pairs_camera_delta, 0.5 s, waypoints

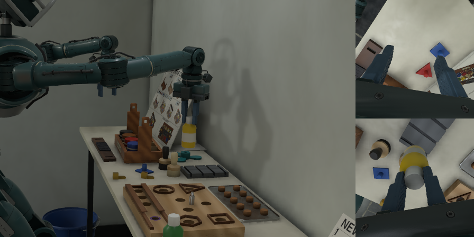R 39 4 1856, -5 97 22, 89 14 -44, 26. L -294 -106 2359, -6 98 21, 71 -11 69, 61. Base. Camera 574, 5 -98 -21

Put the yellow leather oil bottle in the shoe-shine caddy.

R: position x=-113 y=-46 z=+154 rotation rx=+0.2 ry=+3.6 rz=+0.5 grip=-26 | L: position x=+0 y=+0 z=+0 rotation rx=-0.1 ry=+0.0 rz=+0.0 | base forward=+0 left=+0 turn_left=+0.0
